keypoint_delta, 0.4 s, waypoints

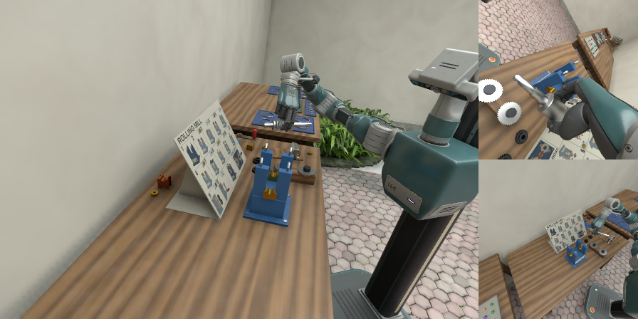R 193 360 925, -19 98 3, 7 4 -100, 36, tips 16 22 124, 24 72 125, 7 73 125, -10 43 56, -22 42 51. Base. Camera 1362, 4 49 87, 100 -8 0

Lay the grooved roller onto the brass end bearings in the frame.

R483476440490502462522501501t503540484i498479494m498479492r500500500l501500500 B500500500
